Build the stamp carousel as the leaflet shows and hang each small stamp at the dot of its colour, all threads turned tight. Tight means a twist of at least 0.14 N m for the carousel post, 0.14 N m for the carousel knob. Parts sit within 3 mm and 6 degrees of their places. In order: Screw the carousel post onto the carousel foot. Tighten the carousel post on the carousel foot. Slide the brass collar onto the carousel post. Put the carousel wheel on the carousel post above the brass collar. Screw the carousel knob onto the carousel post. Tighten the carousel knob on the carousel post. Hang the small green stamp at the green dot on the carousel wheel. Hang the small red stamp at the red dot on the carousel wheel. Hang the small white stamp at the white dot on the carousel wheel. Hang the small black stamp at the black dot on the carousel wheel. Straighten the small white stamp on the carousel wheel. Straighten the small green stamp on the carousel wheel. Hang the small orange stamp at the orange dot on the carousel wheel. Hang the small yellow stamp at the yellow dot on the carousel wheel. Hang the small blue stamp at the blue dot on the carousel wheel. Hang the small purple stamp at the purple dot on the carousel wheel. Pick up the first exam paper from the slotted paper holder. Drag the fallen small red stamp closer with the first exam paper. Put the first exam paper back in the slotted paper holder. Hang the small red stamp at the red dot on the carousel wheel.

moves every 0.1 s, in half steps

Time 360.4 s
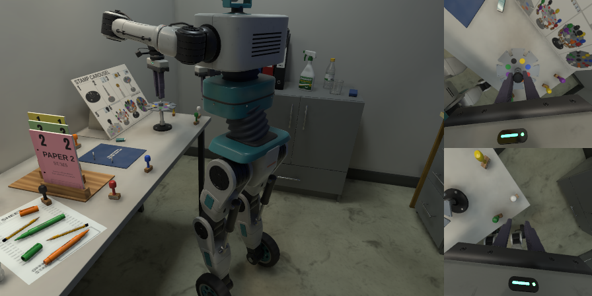C527 R479613610500600500586500552036e546523637 L422601581500600500437500578026e404519509

L500506500
L502510501
L502512501e502498501
L500512500
L500510500
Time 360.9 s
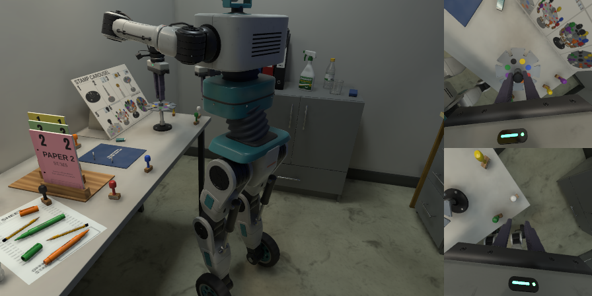C527 R479613610500600500586500552036e546523637 L422604581500600500437500578026e404519510

L500510500
L500512500
L500514500
L499500502
L499498502
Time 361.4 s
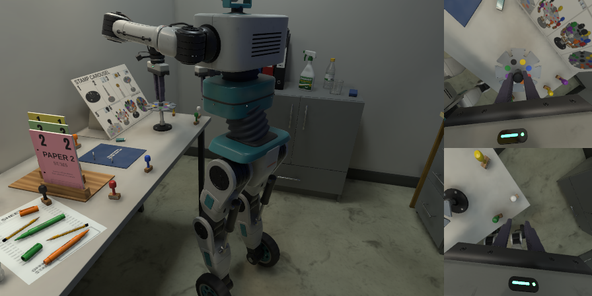C527 R479613610500600500586500552036e546523637 L422605581500600499437501578026e404520510

hold
hold
hold
hold
hold
L500502500
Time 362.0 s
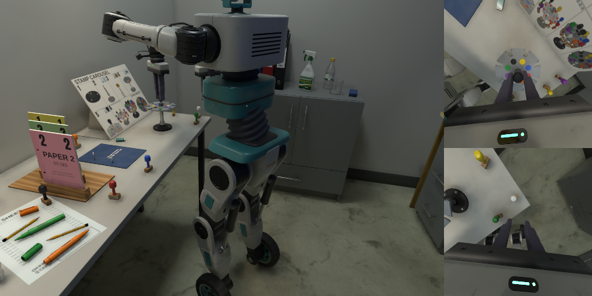C527 R479612610500600500586500552036e546523637 L422604581500600500437501578026e404520510

L500506500
L500510500
L500510500
L500508500
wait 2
L500510500
hold
L502508501
hold
L501508498
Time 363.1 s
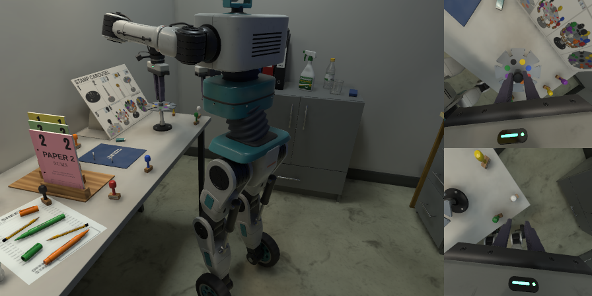C527 R479612610500600500586500552036e546523637 L422605581500600500437500578026e404520510

L500508497
L498508499
hold
L497508500
hold
L498508503
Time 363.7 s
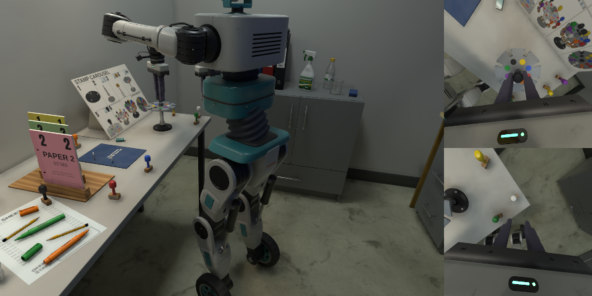C527 R479612610500600500586500552036e546523637 L422605581500600500437500578026e404521510

hold
L500508503
hold
L501508506
L502508504
L504508501
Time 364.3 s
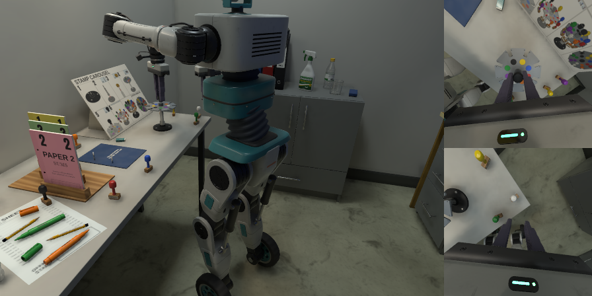C527 R479612610500600500586500552036e546523637 L422605581500600499437500578026e404521510

hold
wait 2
L504508498
L504508495
L502508497
L500508497
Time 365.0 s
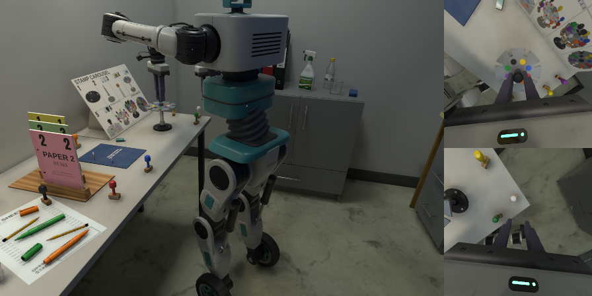C527 R479612610500600500586500552036e546523637 L422605581500600501437499578026e404520510

L498508496
L497508495
L495508496
L494510498
L493510499
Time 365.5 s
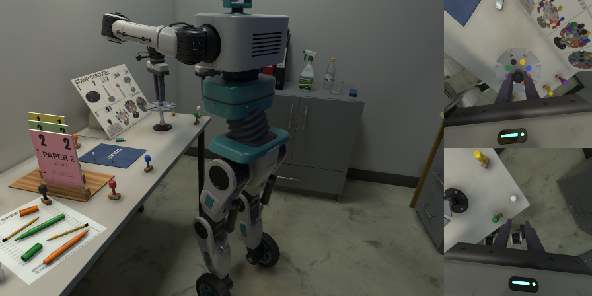C527 R479612610500600500586500552036e546523637 L422605581501600500437500578026e403521509

hold
L493508502
L492510504
hold
L491508505
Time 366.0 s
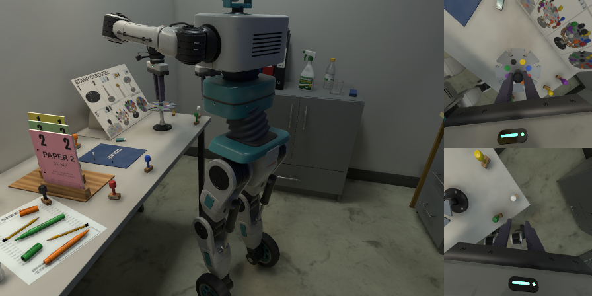C527 R479612610500600500586500552036e546523637 L422605581501600500437501578026e404521510

L492508507
L494508508
L495508509
L498508506
L498506503
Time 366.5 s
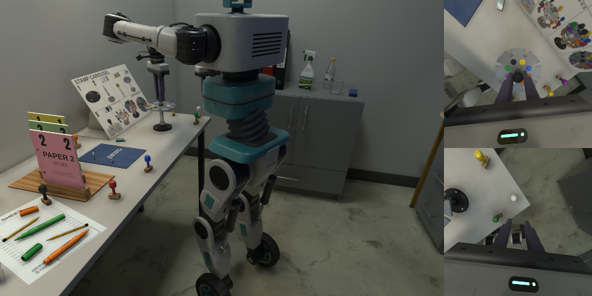C527 R479612610500600500586500552036e546523637 L422605581500600499437501578026e404521511

L500506500
L500506497
L501508496
hold
hold
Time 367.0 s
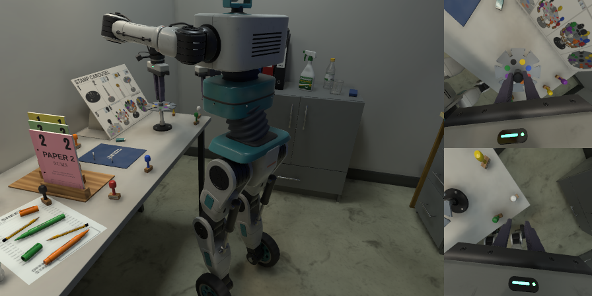C527 R479612610500600500586500552036e546523637 L422605581500600501437499578026e403521509

L501508496
hold
L504508495
L505510497
L504510495
L505508494
L508510493
L509510492
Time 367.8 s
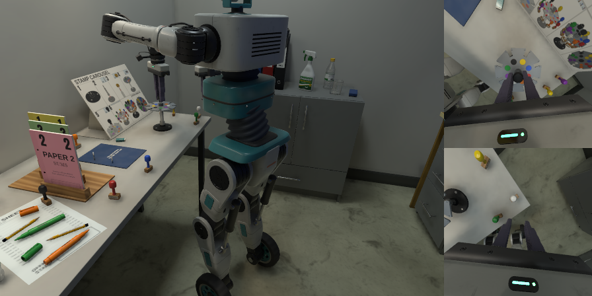C527 R479613610500600500586500552036e546523637 L423605581500600501437499578026e403521509

L510508490
L511510489
L511510486
L511510486497500498500
L506512489497500498500
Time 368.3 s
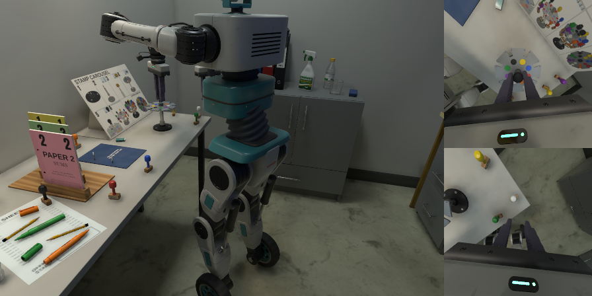C527 R479613610500600500586500552036e546523637 L423605580499600502437497577026e403520508

L503512492498500499500
L501512496
L500508497
L498506499
hold
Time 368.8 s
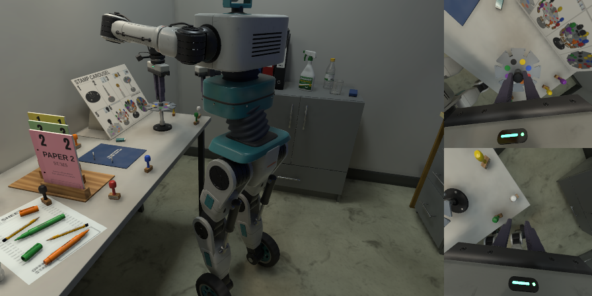C527 R479613610500600500586500552036e546523637 L422605581499600502437498577026e403521509

L497506500
L497508500
L498508499
L498508496
hold
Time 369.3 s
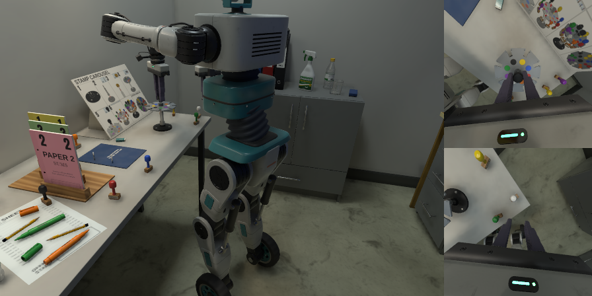C527 R479612610500600500586500552036e546523637 L422605581499600502437498577026e403521509

L497508495
L495510493499500502500
L493510492
L491508493
hold
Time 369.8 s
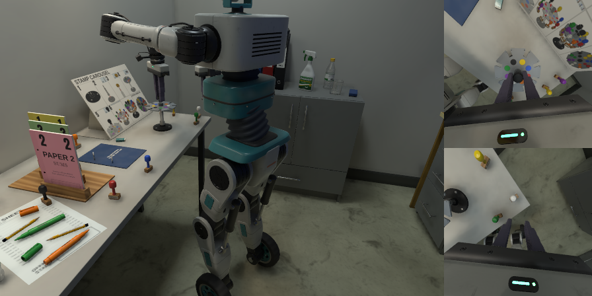C527 R479612610500600500586500552036e546523637 L422605581500600503437498578026e403521508

L487510490
L485510490
L482510494
hold
L485510496499500502500
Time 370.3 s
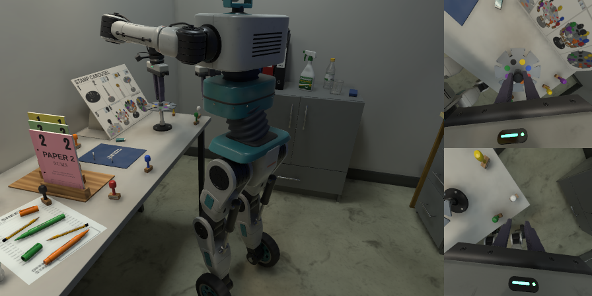C527 R479612610500600500586500552036e546523637 L422605581501600503437498578026e403521508

L491510498
L494512498500498500500
L496510499
L498506499
L500504497
